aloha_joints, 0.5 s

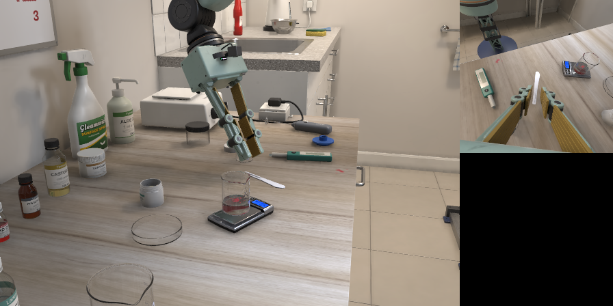R joints 1 69 64 18 77 23, 868 86 66, -47 30 -83, 54 84 0, 25. Torso joints 167. Camera 639 1022 404, 26 -90 -34, -96 -27 -1
[0.017, 1.207, 1.115, 0.307, 1.353, 0.400, 0.14, 0.167]

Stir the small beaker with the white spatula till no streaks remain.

[0.012, 1.212, 1.137, 0.295, 1.298, 0.403, 0.14, 0.167]
